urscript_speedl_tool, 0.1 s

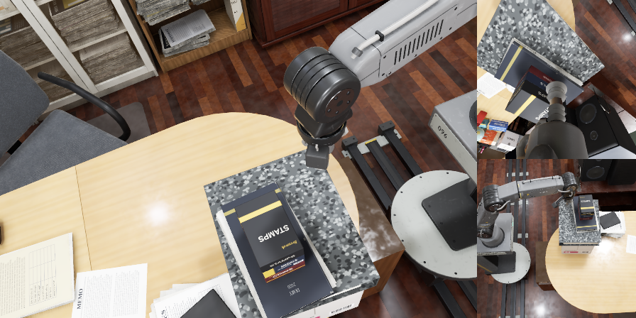R 34 602 339, 0 100 0, 96 0 -28, 40. Camera 1811, -15 85 51, 98 17 0

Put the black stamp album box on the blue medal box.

halt
